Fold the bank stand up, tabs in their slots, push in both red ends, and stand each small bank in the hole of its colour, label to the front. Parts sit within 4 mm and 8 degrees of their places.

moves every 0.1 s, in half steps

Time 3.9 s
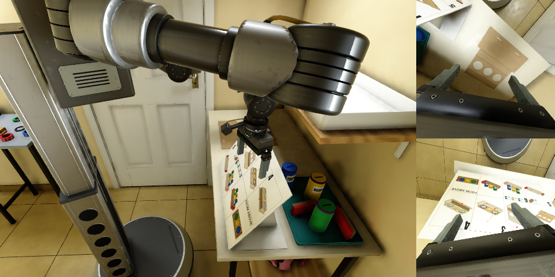C535 R532614377500600500459500591110e535523321 L544607489500600500459500591110e469570482

hold
hold
L498506501500494498500
L495514503503486497500
L490524506503476495500
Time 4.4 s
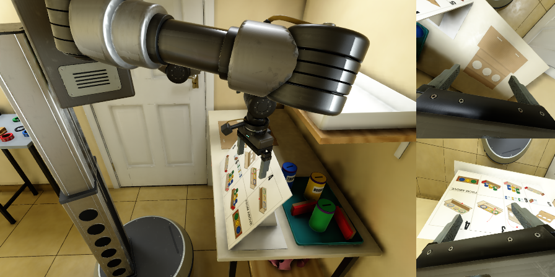C535 R532614377500600500459500591110e535523321 L544609489502600501453500588110e468571482

L488534507506466493500
L484544506507458489500
L478550505506452485500
L473554501504446483500
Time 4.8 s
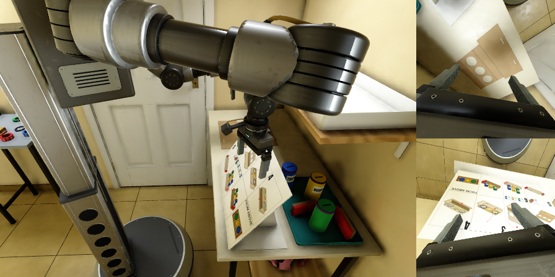C535 R532614377500600500459500591110e535523321 L540617490508599507430501571110e461578484

L466558495503440480500
L462562486501438480500e427560502
L454566478498436477500
L448564470492434475500
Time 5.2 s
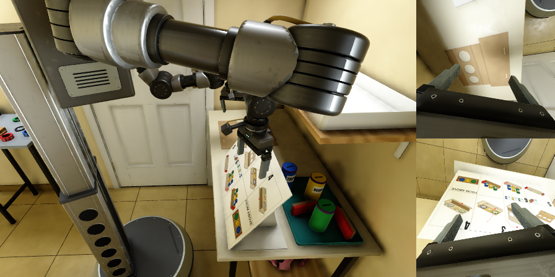C535 R532614377500600500459500591110e535523321 L534628488517598512410511541110e448590484

L442560460488436474500
L438554451484438473500
L436550444480440474500e405544499
L433544438475444477500e405540499
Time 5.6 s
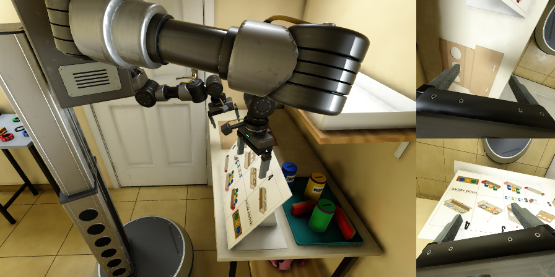C535 R532614377500600500459500591110e535523321 L522639479529595512404530498110e431599484

L431538437474450481500e412532498
L432530435471454482500e417526495
L439522439473460485500
L444518442474464487500
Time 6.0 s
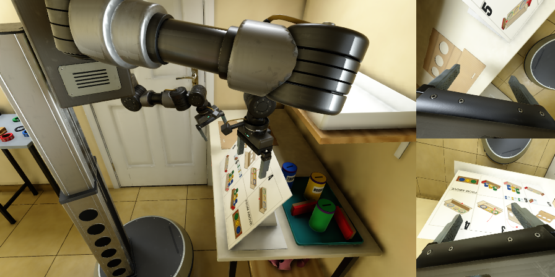C535 R532614377500600500459500591110e535523321 L508645465539592505416537459110e414605484

L451514450477470492500e446512494
L460510461481478495500e457508497
L472504474486486497500e469504498
L485502486492492498500
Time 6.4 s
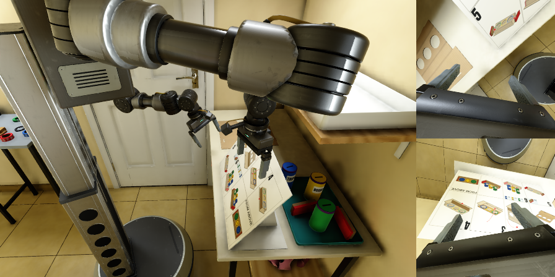C535 R532614377500600500459500591110e535523321 L501647458542591500425535444110e406606484

hold
hold
hold
hold
hold
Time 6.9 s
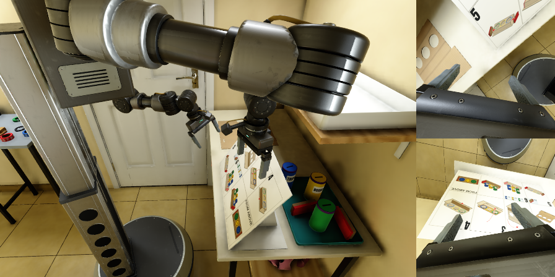C535 R532614377500600500459500591110e535523321 L501647458542591500425534443110e405606483

R497502505
R489514518502494500500
R477532542504488499500
R460554568508480500500
